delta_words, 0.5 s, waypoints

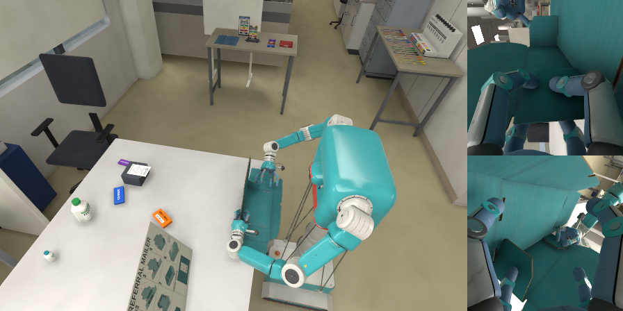R 210 1142 912, -15 53 -84, -51 -77 -39, 113, tips 0 -63 123, 63 0 123, 0 63 124, -62 0 123. L 71 1166 741, 18 8 98, 67 72 -18, 10, tips 0 16 117, 18 0 120, 0 -8 117, -7 0 118. Base. Camera 2097, 2 71 70, 100 -2 0

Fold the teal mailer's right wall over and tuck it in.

R right 82 down 4 away 76 tipnear 8 ccw 2 tipleft 5 close 1t500500500i499500500m500500500r498500500 L right 2 down 8 near 1 tipnear 1 close 10t500488492i471500478m500522481r524500479
